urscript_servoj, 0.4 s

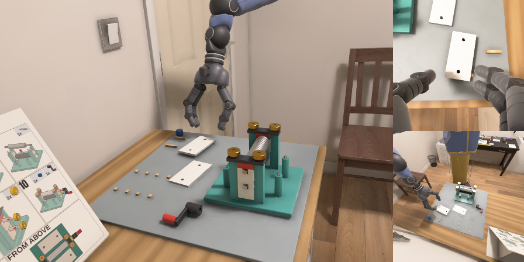R joints 91 58 -102 101 -56 7 160, 810 -307 75, 19 38 -91, 90 -44 1, 68, tips 0 -52 177, 15 38 178, -15 39 178. Torso joints 718. Camera 778 612 429, 7 -92 -38, -100 -4 -8
servoj([1.5951, 1.0082, -1.7757, 1.7699, -0.9727, 0.1135, 2.7960])
rq_move(142)
set_thumb([0.000, -0.052, 0.177])
set_index([0.015, 0.038, 0.178])
set_middle([-0.015, 0.039, 0.178])
set_torso([0.718])

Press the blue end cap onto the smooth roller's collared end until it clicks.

servoj([1.6848, 0.7503, -1.8882, 1.4585, -1.2699, 0.1289, 2.7266])
rq_move(190)
set_thumb([0.000, -0.033, 0.177])
set_index([0.015, 0.026, 0.178])
set_middle([-0.015, 0.027, 0.178])
set_torso([0.717])
